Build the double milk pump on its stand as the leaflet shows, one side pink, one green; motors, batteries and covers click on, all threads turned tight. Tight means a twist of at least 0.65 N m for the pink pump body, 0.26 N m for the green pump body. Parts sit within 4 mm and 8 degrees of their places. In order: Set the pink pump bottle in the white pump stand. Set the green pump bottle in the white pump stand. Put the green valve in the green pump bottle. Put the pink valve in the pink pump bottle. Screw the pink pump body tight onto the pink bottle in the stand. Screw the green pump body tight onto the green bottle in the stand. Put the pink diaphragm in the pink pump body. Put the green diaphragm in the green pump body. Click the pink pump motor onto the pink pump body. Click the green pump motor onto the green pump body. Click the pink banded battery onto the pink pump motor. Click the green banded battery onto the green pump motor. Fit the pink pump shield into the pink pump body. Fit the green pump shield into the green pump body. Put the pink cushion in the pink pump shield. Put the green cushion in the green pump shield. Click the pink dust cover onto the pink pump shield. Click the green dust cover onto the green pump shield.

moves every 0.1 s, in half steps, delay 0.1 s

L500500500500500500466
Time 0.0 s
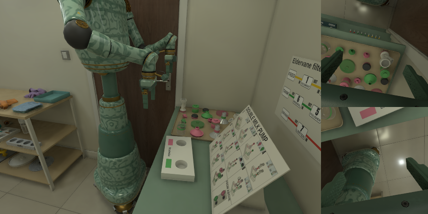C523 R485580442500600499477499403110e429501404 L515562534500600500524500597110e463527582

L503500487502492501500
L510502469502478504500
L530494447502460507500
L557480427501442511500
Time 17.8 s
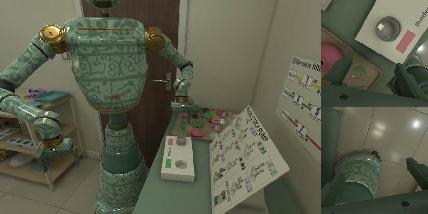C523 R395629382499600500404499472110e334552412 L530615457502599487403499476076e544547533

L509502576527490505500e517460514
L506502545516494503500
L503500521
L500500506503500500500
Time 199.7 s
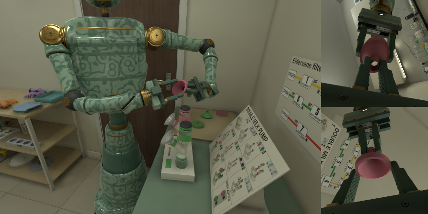C523 R519550413594481529466430563055e401570425 L524551418428475435534569436015e566516508

hold
hold
L500500500500500500523
hold
hold
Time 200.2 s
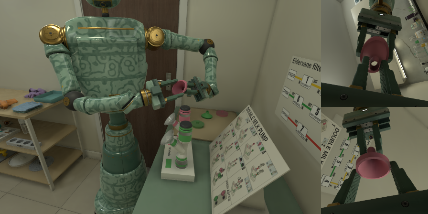C523 R519550413594481529467430563055e401570425 L524551418428475435534569436038e566516508

hold
L503500505
R500500500500500500506 L514504514
R496498502494500500500 L531514532505496494500
R489492507487500502500 L550528553516490482500
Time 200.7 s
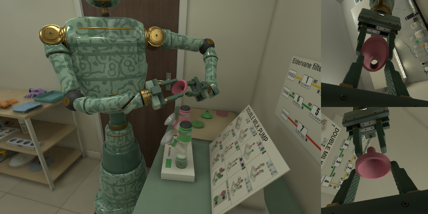C523 R519550413594481529466430563057e401570425 L527552420428476435535569436038e566514510

R476502522471498504500 L561546570529484472500
R461526543451496505500 L566562583537478469500e490418536
R451552558432494505500 L568574592541476467500e487428531
R446572564422490505500 L569578595544476467500e485434524
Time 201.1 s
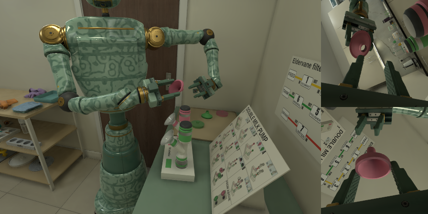C523 R513553419594494534468449580056e392571421 L540563436436506424556572458038e564497517

R445588561416488500500 L568580600548476468500
R445600553412488496500e447524526 L566578601550476469500
R448604542413490491500 L565576605552476473500
R456608531415492488500 L564576610552476476500
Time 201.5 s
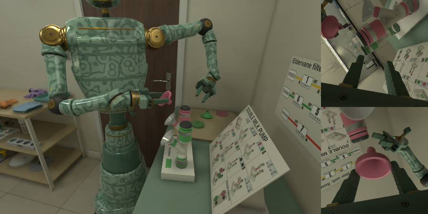C523 R501573431591516537461507592056e380576426 L555580457456546423576565495038e562486519

R467596517427494487500 L564574613554476477500
R483572504447496489500 L563572614557476480500
R494542498470498493500 L560570617558474481500
R498518499487500497500 L559566619558474484500
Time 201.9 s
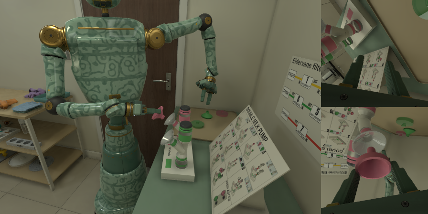C523 R495591435592525531460551576056e374578432 L568596482478579442582547533038e561483517

L557564622559474487500
L552562623560474488500
L549562621556476490500
L543564616553476493500
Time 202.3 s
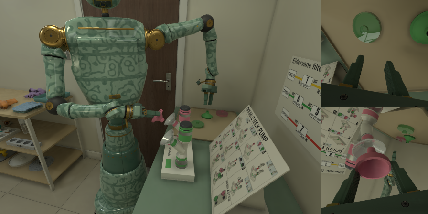C523 R495592434592525530461554575056e374578432 L580610508494597478576519562038e564488511

L530560594539482494500
L518552562520490496500
L507536532
L500518513
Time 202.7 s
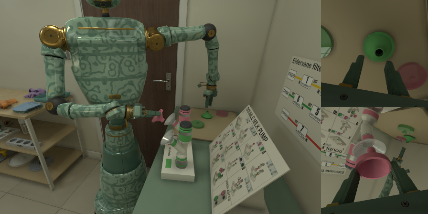C523 R495592434592525531461553575056e374578432 L586622525498600499569502572038e566499511

hold
hold
hold
hold
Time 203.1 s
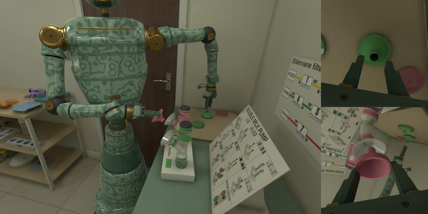C523 R495592434592525531461553575056e374578432 L586623526498600499569502573038e566500511

R510492506
R522486511500500497500
R525486511
R523490509
